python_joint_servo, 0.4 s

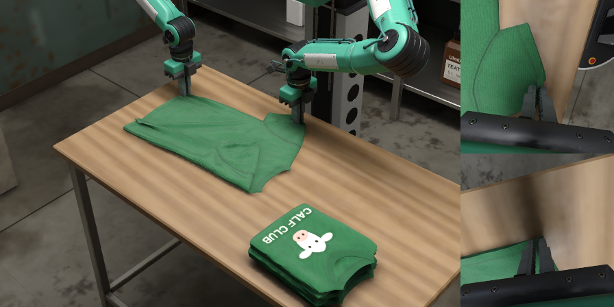R joints 84 35 -124 117 -115 60 2, 422 -149 14, 1 -1 -100, -100 1 -1, 7. L joints 73 50 -124 135 47 -68 7, 298 208 15, -1 0 -100, -100 1 1, 6. Torso joints 705. Base. Camera 1554 1310 1177, -53 -59 -61, -72 69 -5
right.servo_j([1.463, 0.604, -2.172, 2.049, -2.013, 1.050, 0.034])
right.gripper.move(0.007)
left.servo_j([1.280, 0.866, -2.167, 2.354, 0.814, -1.180, 0.126])
left.gripper.move(0.006)
torso.move(0.705)
base.move(0.000, 0.000, 0.000)

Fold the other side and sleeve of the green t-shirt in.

right.servo_j([1.461, 0.603, -2.172, 2.042, -2.011, 1.048, 0.029])
right.gripper.move(0.002)
left.servo_j([1.281, 0.864, -2.165, 2.346, 0.819, -1.176, 0.121])
left.gripper.move(0.001)
